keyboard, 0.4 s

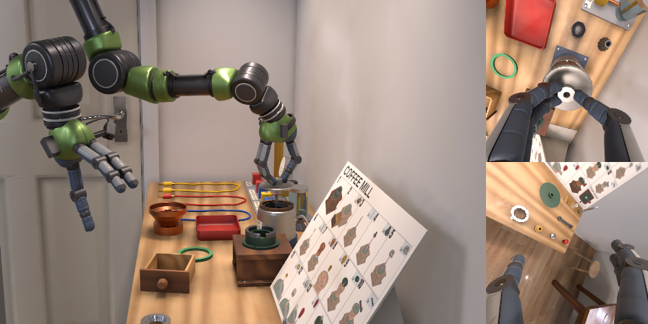R -215 296 991, 52 77 -37, 53 -63 -57, 126, tips 0 -75 146, 12 74 147, -12 74 147. L 84 381 1500, 0 100 0, 94 0 34, 14, tips 0 18 144, 12 -14 146, -12 -13 146. Base. Camera 551, 0 22 97, 100 -1 0

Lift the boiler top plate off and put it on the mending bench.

L> a65 r6 s4 x14 thumb 0 -3 -2 index 0 3 -1 middle 0 3 -1
